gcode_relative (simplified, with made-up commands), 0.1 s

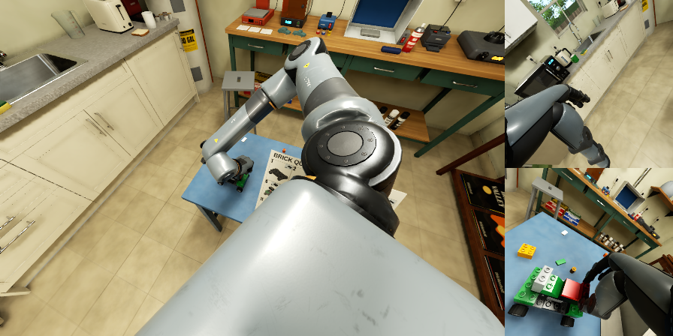R 386 -285 97, 2 0 -100, 14 -99 0, 14, tips 17 24 123, 25 65 125, 6 45 63, -14 43 56. L 433 471 413, 1 0 -100, -100 0 -1, 96, tips 17 13 122, 29 -106 123, 6 -107 125, -18 -107 121. Base. Head -46 58. Camera 97 -50 721, 37 -39 -84, -72 -69 0

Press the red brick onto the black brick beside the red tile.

T1 G91 G1 X0.2 Y0.0 Z-1.2 A0.0 B0.0 C0.0 S0.0
